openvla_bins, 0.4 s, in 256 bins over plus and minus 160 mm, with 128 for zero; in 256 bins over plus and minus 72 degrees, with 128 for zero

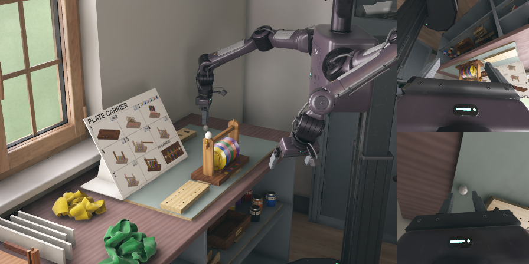R 33 -55 2655, -1 93 36, -16 36 -92, 44. L 290 97 1772, -15 56 81, -97 9 -23, 110. Base. Camera 973, 0 -93 -36

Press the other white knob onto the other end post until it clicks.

128 136 131 128 128 128 101 128 128 128 128 128 128 255 128 128 128
